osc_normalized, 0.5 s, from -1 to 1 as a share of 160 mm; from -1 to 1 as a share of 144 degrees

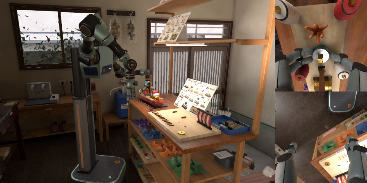R 411 -361 243, 0 0 -100, 0 100 0, 126, tips 0 -75 146, 12 74 147, -12 74 147. L 407 449 82, 0 0 -100, 87 50 0, 39, tips 0 28 129, 12 -27 130, -12 -28 130. Base. Camera 689 -1515 593, -19 95 -24, 98 19 -1

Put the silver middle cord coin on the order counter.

[0.000, 0.000, 0.000, 0.000, 0.000, 0.000, -1.00, 0.000, 0.000, 0.000, 0.000, 0.000, 0.000, 0.000, 0.000, 0.000, 0.001, 0.000, -0.011, 0.000, 0.000, 0.000, 0.52, 0.000, -0.029, 0.000, 0.000, 0.025, -0.002, 0.000, 0.027, 0.005, 0.000, 0.000, 0.000]
